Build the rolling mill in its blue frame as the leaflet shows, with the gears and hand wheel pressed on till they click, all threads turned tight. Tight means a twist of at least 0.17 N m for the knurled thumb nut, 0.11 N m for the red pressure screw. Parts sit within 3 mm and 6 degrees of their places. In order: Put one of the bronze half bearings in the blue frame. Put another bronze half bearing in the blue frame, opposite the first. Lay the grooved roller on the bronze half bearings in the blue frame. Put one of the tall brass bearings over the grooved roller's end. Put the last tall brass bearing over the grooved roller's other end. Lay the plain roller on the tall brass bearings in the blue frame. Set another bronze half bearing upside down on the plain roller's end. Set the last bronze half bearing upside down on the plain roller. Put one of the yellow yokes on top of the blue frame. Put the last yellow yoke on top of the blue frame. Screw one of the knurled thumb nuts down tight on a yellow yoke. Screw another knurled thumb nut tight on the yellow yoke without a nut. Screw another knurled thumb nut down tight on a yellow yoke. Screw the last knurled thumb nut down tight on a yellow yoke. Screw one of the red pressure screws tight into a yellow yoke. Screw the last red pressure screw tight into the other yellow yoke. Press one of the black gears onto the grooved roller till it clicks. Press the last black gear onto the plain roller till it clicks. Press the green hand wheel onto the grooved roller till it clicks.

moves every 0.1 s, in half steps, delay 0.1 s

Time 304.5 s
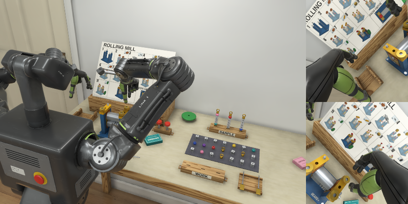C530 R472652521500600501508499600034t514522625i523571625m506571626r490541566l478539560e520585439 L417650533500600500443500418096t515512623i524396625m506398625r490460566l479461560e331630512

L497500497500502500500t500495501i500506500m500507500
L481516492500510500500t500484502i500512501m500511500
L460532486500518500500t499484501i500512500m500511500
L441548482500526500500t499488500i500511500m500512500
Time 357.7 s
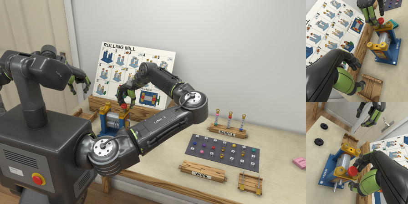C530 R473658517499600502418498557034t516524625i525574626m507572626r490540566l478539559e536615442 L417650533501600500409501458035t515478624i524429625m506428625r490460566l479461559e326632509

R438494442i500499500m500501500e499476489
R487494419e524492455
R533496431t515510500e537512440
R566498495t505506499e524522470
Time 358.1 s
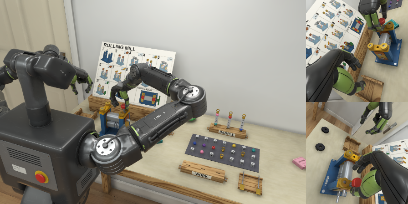C530 R465658511499600501418499557036t511519625i524570625m506570625r490540566l478539559e536611441 L418650533501600500409501459035t515478624i524429625m506428625r490460566l479461559e326632509

R563500554t500501500e497516516
R520504579m498490498
R472504565m498486497
R437500502i498495499m500497499
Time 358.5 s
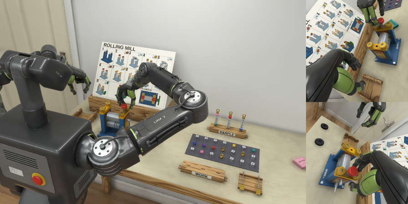C530 R473658517499600501418498557034t515524624i525574626m506572626r490540566l478539559e536614442 L417650533501600500409501458035t515478624i524429625m506428625r490460566l479461559e326632509

R439496444e500476487
R487494419m500502501e525488453
R532496428t517507501e537508440
R565498492e524522468
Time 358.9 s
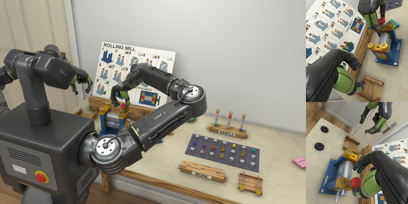C530 R465658512499600501418499557036t509518625i523569625m506569625r490540566l478539559e536610441 L418651533501600500409500459035t515478624i524429625m506428625r490460566l479461559e326632509

R562502552t502502500e497518516
R521504577t499500500m498490498
R475502570i498499500m498486497
R439502507i498495500m500496499
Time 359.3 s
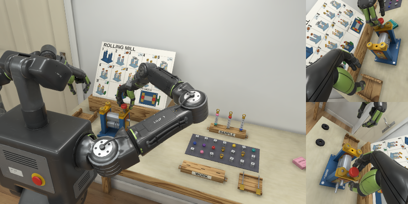C530 R472658516499600502418498557034t516524625i525574626m506572626r490540566l478539559e536613442 L416650532501600500409501458035t515478624i524429625m506428625r490460566l479461559e326632509

R439496446i500499500m501500500e500476487
R485494416e525488453
R533496426t516505501m500501500e537508440
R564496490e521518471
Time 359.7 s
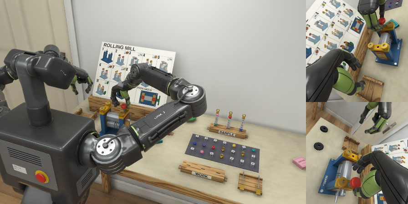C530 R465659512499600501418499557036t507518624i524569625m507569625r490540566l478539559e536610441 L418651534500600500409500459035t515478624i524429625m506428625r490460566l479461559e326632509

R562500552t502502500e497518516
R521502582t499500500
R475504570t498500500m497486497
R440502505m499496499
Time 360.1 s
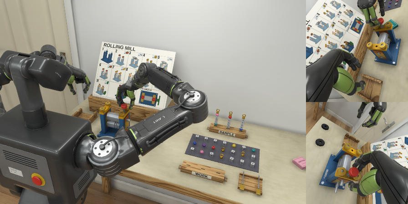C530 R472658517499600502418498557034t516524625i525574626m507572626r490540566l478539559e536613442 L416650532501600500409501458035t515478624i524429625m506428625r490460566l479461559e326632509

R439496444m500500501e497474489
R487494417m501502501e523486452
R535496425t517503501e537508438
R564496490t512507500e524520470
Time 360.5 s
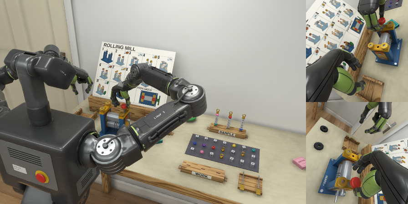C530 R466659512499600501418499557036t506518624i524570625m506569626r490540566l478539559e535610441 L418651534501600500409500458035t515478624i524429625m506428625r490460566l479461559e326632509

R562500552t502502500e499522516
R520502581m497490498e474506551
R474504572t498499500m497485496e462490557
R440502505m499496499e474480530
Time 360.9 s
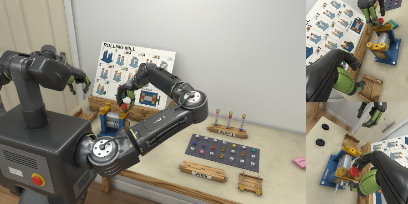C530 R472658516499600502418498557034t516524624i525574626m507573626r490540566l478539559e536613442 L416650532501600500409501458035t515478624i524429625m506428625r490460566l479461559e326632509

R438496448e496476493
R483494447t504502500m500502501
R525494472t516504501
R529496492t517510500
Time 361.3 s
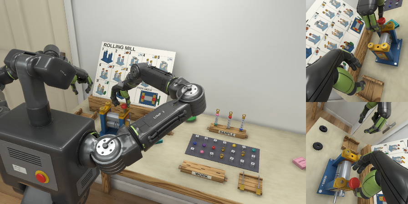C530 R466659515499600502418499557039t503516624i524570625m506569625r490540566l478539559e534610443 L418651534501600500409500459035t515478624i524429625m506428625r490460566l479461559e326632509

R516500503t505505500
Rt499501500
Rt497499500
hold
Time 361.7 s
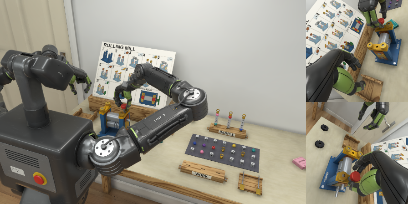C530 R469659514499600501418498557030t518525624i524570625m506570625r490540566l478539559e536612441 L417650533501600500409501458035t515478624i524429625m506428625r490460566l479461559e326632509

hold
R503496468
R511496451t499500500
R533496489
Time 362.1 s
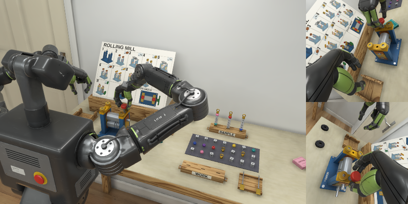C530 R469658512499600501418498557032t516524624i524570625m506572626r490540566l478539559e537612440 L417650533501600500409501458035t515478624i524429625m506428625r490460566l479461559e326632509

R548500542m500491498e495510517
R515502567m499485496e472498550
R472500565m499485496
R436502506i498494499m500497499
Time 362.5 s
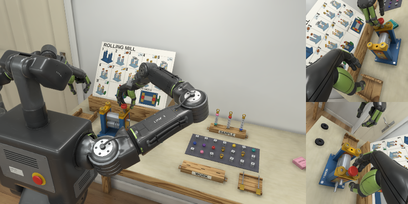C530 R473658517499600502418498557034t515524624i525575626m506571625r490540566l478539559e536613442 L417650533501600500409501458035t515478624i524429625m506428625r490460566l479461559e326632509

R439498446m500502501
R489496419i500500501e525490451
R534496429t517506501i500501500m500502501e535504439
R566496490t509507500
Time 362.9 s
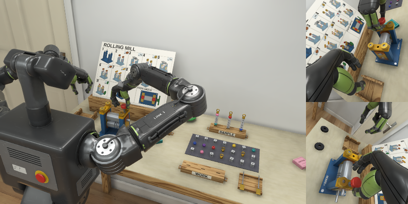C530 R466659512499600501418499557036t508519624i523569625m506569625r490540566l478539559e535610441 L418651534501600500409500459035t515478624i524429625m506428625r490460566l479461559e326632509

R564502552t502502500m500499500
R521504582t499500500m498491498
R475502570t498499500i498497500m498485497e462490557
R438502504i498494500m499496499e475478528
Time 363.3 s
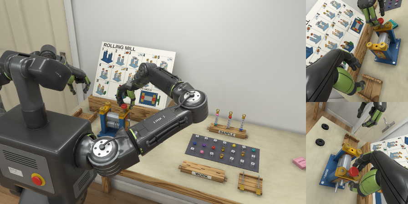C530 R472658517499600502418498557034t516525624i525575626m507572626r490540566l478539559e536613442 L416650532501600500409501458035t515478624i524429625m506428625r490460566l479461559e326632509

R439496444i500498500m499500500e497474489
R487494419m500502500e525490453
R534496429t515506501i500501500e537510440
R565498492i500501500e524522470
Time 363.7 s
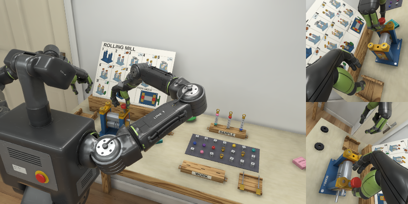C530 R465659512499600501418499557036t509518624i524569625m506569625r490540566l478539559e535609441 L418651533501600500409500459035t515478624i524429625m506428625r490460566l479461559e326632509

R564502552t502502500m500499500e499522516
R521504582t499500500m498491498e476510551
R475502570m498485497e464492558
R438502504i498494499m499496499e474478530
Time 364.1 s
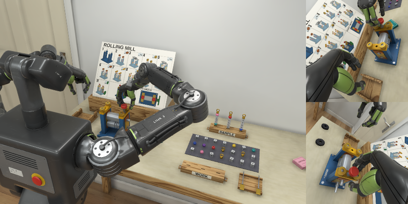C530 R473658517499600502418498557035t516524624i525575626m507572626r490540566l478539559e536613442 L416650532501600500409501458035t515478624i524429625m506428625r490460566l479461559e326632509

R439498444i500499500m500500501e497476489
R487494419t504502500m500502501e525492453
R534496427t515506501e537510440
R566496490t509507500e524520470
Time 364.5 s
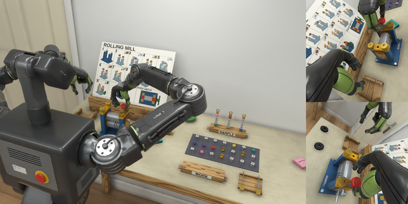C530 R465659512499600501418499557036t508518624i524570625m506569625r490540566l478539559e535609441 L418651533501600500409500459035t515478624i524429625m506428625r490460566l479461559e326632509

R564502552t502502500e499522516
R521504582t499500500m498490498e474506553
R473502569m498485496
R438500504i498494499m499496499
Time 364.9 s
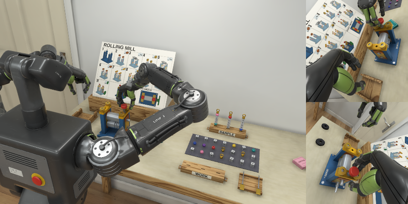C530 R473658516499600502418498557034t516524624i526575626m507572626r490540566l478539559e536612442 L416650532501600500409501458035t515478624i524429625m506428625r490460566l479461559e326632509

R439496444i499499500m500501500
R487496419e525490453
R534496429t516505501e535506439
R565496492t510507500e524520468
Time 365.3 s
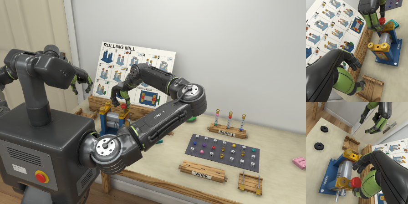C530 R465659512499600501418499557036t508518624i524570626m506569625r490540566l478539559e535609441 L418651534501600500409500459035t515478624i524429625m506428625r490460566l479461559e326632509

R562500552t502502500e499522516
R520504579t499500500m497490498e474504551
R475504570i498497499m497485497
R440500505i499494499m499496499
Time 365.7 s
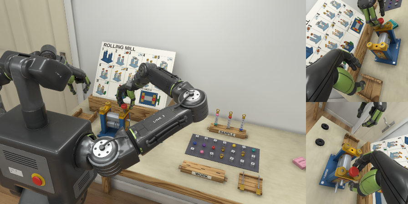C530 R472658516499600502418498557034t516524624i525574626m507572626r490540566l478539559e536612442 L416650532501600500409501458035t515478624i524429625m506428625r490460566l479461559e326632509

R439496444t499500500i500499500m500500501
R485494416m501502501e525490453
R534496427t516504501e537506438
R564496490t511507500m500501500e524518468
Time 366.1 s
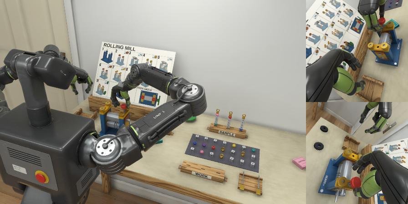C530 R466659512499600501418499557036t507518624i524570626m506569625r490540566l478539559e535609441 L418651534501600500409500459035t515478624i524429625m506428625r490460566l479461559e326632509

R562500552t502502500e499522516
R522502580t499500500m497491498e474506551
R475502570m498485496e462490557
R438502504i498495499m500496499e475480528
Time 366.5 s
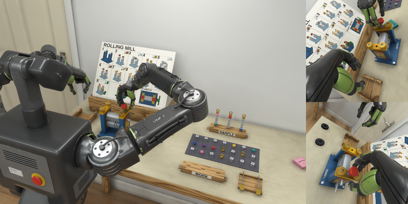C530 R473658517499600502418498557034t516524624i525574626m506572626r490540566l478539559e536612442 L416650532501600500409501458035t515478624i524429625m506428625r490460566l479461559e326632509

R438496448m500501500e496478493
R485494445m500502501e514494475
R527496473t516504501e518508476
R529496492t518509500
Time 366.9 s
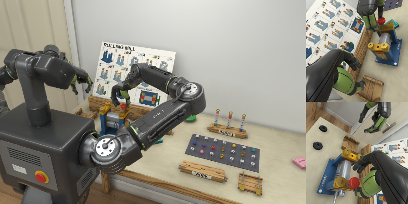C530 R466659515499600502418499557038t502517624i523569625m506569625r490540566l478539559e534609443 L418651534501600500409500458035t515478624i524429625m506428625r490460566l479461559e326632509

R514498502500500500500t506504500
Rt499500500
hold
Rt497499500
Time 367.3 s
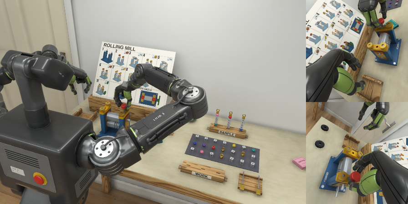C530 R469659514499600502418498557030t518525624i523569625m506570625r490540566l478539559e535610441 L417650533501600500409501458035t515478624i524429625m506428625r490460566l479461559e326632509

hold
R501498496t499504500i500496500m500495500
R505500497
Rt500504500i500496500m500495500
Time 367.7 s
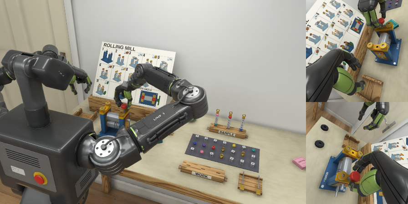C530 R469659514499600502418498557029t515525624i523568625m506569625r490540566l478539559e535610441 L417650533501600500409501458035t515478624i524429625m506428625r490460566l479461559e326632509

Rt500504500i501500500m500499500
Rt500504500
R503498497t500505498i500496499m500496498r500500499
R503498497500508500500t501515495i498490497m500490496r500500497l501500498
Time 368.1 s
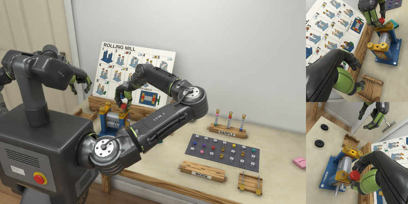C530 R470659514499600502418498557023t515529625i524567626m506567626r490540566l478539559e536610441 L417650533501600500409501458035t515478624i524429625m506428625r490460566l479461559e326632509

R501498498500518500500t502525491i497484496m499485494
R501498498500526500500t503526490i497484495m499485494r500500497l501500497
R501496496500528500500t504526490m499485494r500500497
R501496498500522500500m500486494r500500497l501500498
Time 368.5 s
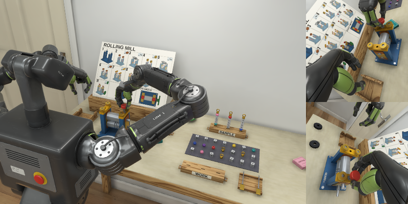C530 R470659514499600501426499568019t513531624i524565625m506564625r490540563l479539557e536608439 L417650533501600500409501458035t515478624i524429625m506428625r490460566l479461559e326632509

R502496499502512501500t507526490r500500497l500500498
Rr500500497l500500498
hold
Rt509527490r500501497l500501498
R503496497500498500500t505514496i499493498m500492497r500500499l500500499
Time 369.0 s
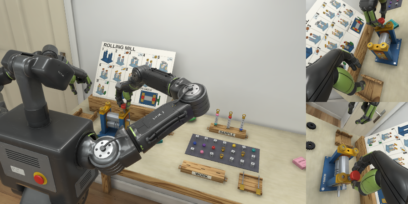C530 R469659514499600502431498573019t512531624i524565625m506565625r490540559l479539554e535606438 L417650533501600500409501458035t515478624i524429625m506428625r490460566l479461559e326632509

R503496497500490500500t499500500i500499500m500499500r500500501l500500501
R502496494500484500500t500498500i500502500m500502500
R501496496500482500500t500496500i499504500m500504500
R499496498500480500500t501491500i499508500m500507500r500500502l500500502
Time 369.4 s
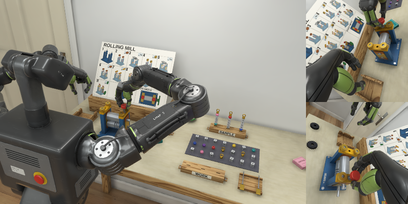C530 R470659514499600502427498568023t512529624i525567626m506567626r490540559l478540554e536608439 L417650533501600500409501458035t515478624i524429625m506428625r490460566l479461559e326632509

R499496498500480500500t502492500i499508499m500507499l500500503
R499490498500486500500i500504500m500504500r500499503e496500507
R499482498t502498501m500501500r500500502
R498470499i500499500m500499500r500500502l500500502
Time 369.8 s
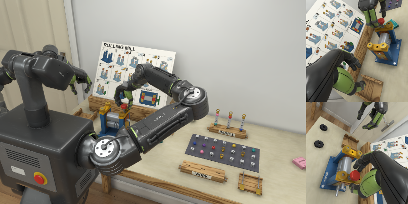C530 R470658514499600501419498558039t513521624i524575625m506574625r490540562l478540557e536610440 L418650533501600500409501458035t515478624i524429625m506428625r490460566l479461559e326632509

R499464498i500499500r500500502
R501458498t501500500i500499500r500500502
R501458498r500500502l501500501
R501468498
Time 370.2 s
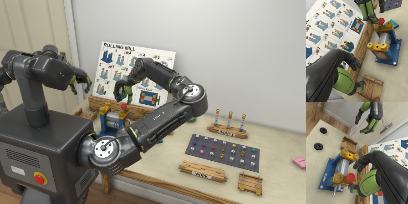C530 R469651514499600501418498558038t515520625i524574625m506573625r490540564l478540558e535607440 L417650533501600500409501458035t515478624i524429625m506428625r490460566l479461559e326632509

R499484498
hold
hold
hold
